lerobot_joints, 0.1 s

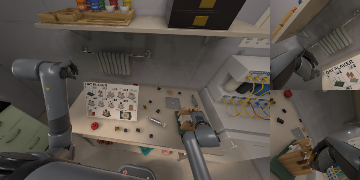R joints -27 13 -13 128 -27 -52 8, 448 -324 175, 25 -45 -85, 97 10 23, 22, tips 17 28 123, 25 67 125, 6 65 125, -14 43 56. L joints 10 20 22 136 14 -93 8, 498 421 406, 32 10 -94, -91 -24 -34, 14, tips 16 -31 123, 25 -62 124, 6 -62 124, -13 -40 66. Torso joints 784. Base. Camera 129 13 738, 68 11 -73, 16 -99 0
{"right_j1.pos": -26.6, "right_j2.pos": 12.8, "right_j3.pos": -13.4, "right_j4.pos": 127.9, "right_j5.pos": -27.2, "right_j6.pos": -52.5, "right_j7.pos": 8.0, "right_grip.pos": 23, "right_thumb_x.pos": 17.1, "right_thumb_y.pos": 27.5, "right_thumb_z.pos": 123.3, "right_index_x.pos": 25.3, "right_index_y.pos": 66.9, "right_index_z.pos": 124.6, "right_middle_x.pos": 5.6, "right_middle_y.pos": 64.6, "right_middle_z.pos": 124.6, "right_ring_x.pos": -13.6, "right_ring_y.pos": 43.1, "right_ring_z.pos": 56.2, "left_j1.pos": 9.5, "left_j2.pos": 19.8, "left_j3.pos": 21.9, "left_j4.pos": 135.9, "left_j5.pos": 14.1, "left_j6.pos": -93.4, "left_j7.pos": 8.5, "left_grip.pos": 15, "left_thumb_x.pos": 16.2, "left_thumb_y.pos": -31.4, "left_thumb_z.pos": 123.4, "left_index_x.pos": 24.9, "left_index_y.pos": -62.1, "left_index_z.pos": 124.3, "left_middle_x.pos": 5.6, "left_middle_y.pos": -62.0, "left_middle_z.pos": 123.9, "left_ring_x.pos": -13.1, "left_ring_y.pos": -40.0, "left_ring_z.pos": 66.2, "t1.pos": 783.7, "forward.pos": 0.0, "left.pos": 0.0, "turn_left.pos": 0.0}

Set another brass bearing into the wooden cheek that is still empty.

{"right_j1.pos": -26.8, "right_j2.pos": 12.6, "right_j3.pos": -13.3, "right_j4.pos": 127.3, "right_j5.pos": -27.3, "right_j6.pos": -51.6, "right_j7.pos": 8.3, "right_grip.pos": 7, "right_thumb_x.pos": 19.8, "right_thumb_y.pos": 54.7, "right_thumb_z.pos": 114.2, "right_index_x.pos": 24.4, "right_index_y.pos": 52.1, "right_index_z.pos": 120.5, "right_middle_x.pos": 5.6, "right_middle_y.pos": 51.8, "right_middle_z.pos": 119.4, "right_ring_x.pos": -13.5, "right_ring_y.pos": 43.2, "right_ring_z.pos": 56.2, "left_j1.pos": 9.5, "left_j2.pos": 19.8, "left_j3.pos": 22.0, "left_j4.pos": 135.9, "left_j5.pos": 14.1, "left_j6.pos": -93.3, "left_j7.pos": 8.5, "left_grip.pos": 15, "left_thumb_x.pos": 16.3, "left_thumb_y.pos": -30.6, "left_thumb_z.pos": 123.5, "left_index_x.pos": 25.2, "left_index_y.pos": -62.1, "left_index_z.pos": 124.3, "left_middle_x.pos": 5.6, "left_middle_y.pos": -61.5, "left_middle_z.pos": 123.9, "left_ring_x.pos": -13.2, "left_ring_y.pos": -39.9, "left_ring_z.pos": 66.0, "t1.pos": 783.7, "forward.pos": 0.0, "left.pos": 0.0, "turn_left.pos": 0.0}
